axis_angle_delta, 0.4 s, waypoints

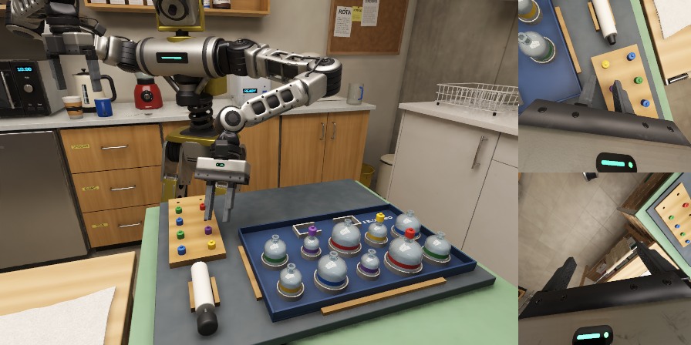R 394 -90 1130, 0 0 -100, 0 100 0, 110. L 484 334 886, 50 6 -86, 11 -99 -1, 31. Base. Camera 956 593 1207, -87 -30 -38, -33 94 0

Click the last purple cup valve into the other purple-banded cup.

right position: 0.0 0.0 0.0
left position: 0.1 -2.3 -1.0; rotation: -0.59 0.64 -0.50 0.1
base: 0.0 0.0 0.0
